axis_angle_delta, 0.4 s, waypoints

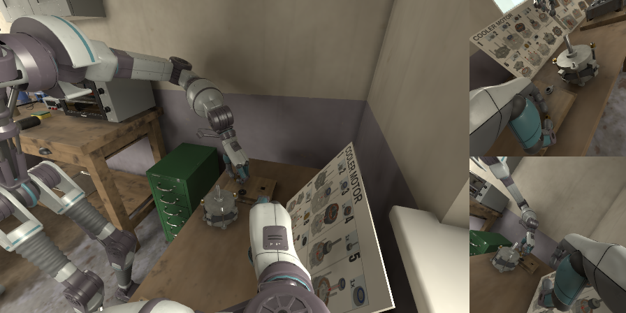R 771 -63 169, -9 56 -82, -14 81 57, 19, tips 24 31 133, 25 86 135, 8 54 93. L 601 294 23, -3 2 -100, -83 56 3, 8, tips 25 -38 133, 27 -78 135, 8 -54 93. Base. Camera 811 -359 535, -27 82 -51, 96 28 -4

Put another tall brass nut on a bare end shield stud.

right position: 0.0 0.0 0.0; thumb: 0.0 -0.1 0.0; index: 0.0 0.0 0.0; middle: 0.0 0.1 0.0
left position: 0.0 0.0 0.0; gripper: 0.1; thumb: 0.0 -0.6 0.0; index: 0.1 0.8 0.0; middle: 0.0 0.0 0.0
base: 0.0 0.0 0.0
